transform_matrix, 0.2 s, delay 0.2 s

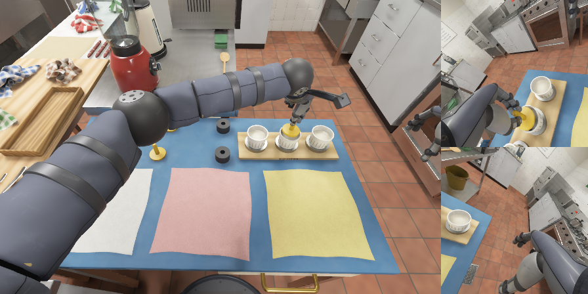R 460 -501 1032, 0 0 -100, 96 -26 0, 86, tips 15 -4 125, 24 97 126, 6 97 125, -10 40 66, -21 39 60. L 576 -227 992, 0 0 -100, -81 59 0, 6, tips 14 -34 124, 24 -54 125, 6 -56 125, -10 -43 56, -22 -42 51. Base. Head 0 52. Camera 125 -1 1435, 62 0 -79, 0 -100 0
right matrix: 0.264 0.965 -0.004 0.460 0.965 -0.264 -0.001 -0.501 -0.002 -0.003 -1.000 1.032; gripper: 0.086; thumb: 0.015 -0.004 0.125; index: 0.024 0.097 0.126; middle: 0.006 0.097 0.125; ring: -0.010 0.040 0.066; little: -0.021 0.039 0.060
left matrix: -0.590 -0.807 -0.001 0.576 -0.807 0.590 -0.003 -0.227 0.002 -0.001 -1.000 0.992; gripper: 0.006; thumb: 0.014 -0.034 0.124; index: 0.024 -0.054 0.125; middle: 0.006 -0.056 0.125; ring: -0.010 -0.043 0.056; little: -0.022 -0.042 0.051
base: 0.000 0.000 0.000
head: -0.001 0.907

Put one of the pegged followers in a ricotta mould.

right index: 0.024 0.097 0.125; ring: -0.010 0.040 0.065
left matrix: -0.591 -0.807 0.003 0.576 -0.807 0.591 -0.003 -0.227 0.000 -0.004 -1.000 0.990; gripper: 0.000; thumb: 0.016 -0.041 0.122; index: 0.023 -0.049 0.124; middle: 0.005 -0.052 0.124
head: -0.001 0.904
